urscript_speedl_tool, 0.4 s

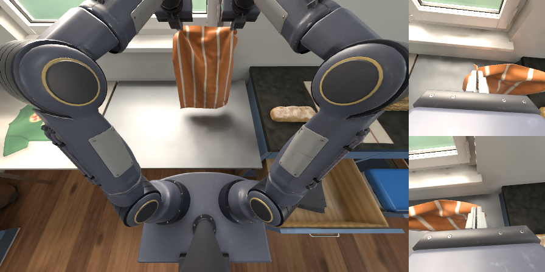R 108 256 598, 0 74 67, 100 0 0, 2. L -93 256 598, 0 74 67, 100 0 0, 3. Base. Head 0 62. Camera 1101, 0 88 47, 100 0 0

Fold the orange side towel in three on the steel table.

speedl(in_tool([0.035, -0.002, 0.035, 0.00, 0.00, 0.00]), a=5) # right
rq_move(253) # right
speedl(in_tool([0.035, 0.000, 0.035, 0.00, 0.00, 0.00]), a=5) # left
rq_move(253) # left
set_base([0.000, 0.000, 0.000])
set_head([0.00, 0.00])
